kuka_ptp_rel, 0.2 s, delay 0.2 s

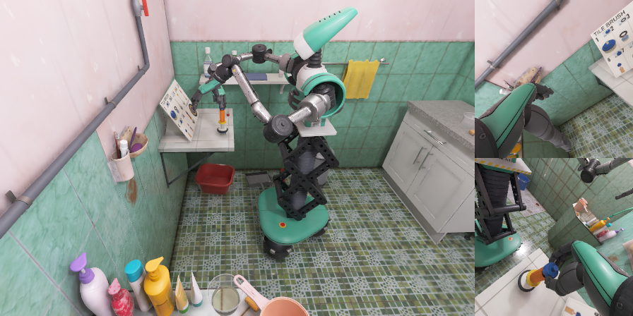R joints 105 44 -112 77 140 -76 -87, 493 -173 1027, -2 0 -100, -33 94 0, 28, tips 16 27 124, 24 70 126, 6 70 125, -10 43 56, -22 41 51. L joints 74 41 -39 103 53 -103 38, 538 203 1195, 0 0 -100, -100 0 0, 96, tips 15 12 123, 21 -106 124, 4 -106 125, -13 -107 122, -28 -104 102. Torso joints 317. Base. Camera 435 1240 1660, -2 -81 -59, -100 2 1

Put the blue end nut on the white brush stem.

R: PTP_REL {A1 9.50, A2 3.18, A3 -9.43, A4 10.39, A5 -11.46, A6 13.68, A7 27.08}
R: GRIP(13.1)
L: PTP_REL {A1 0.50, A2 -0.15, A3 0.08, A4 -0.27, A5 0.12, A6 -0.29, A7 -0.14}
SET_torso({t1 -3.0})
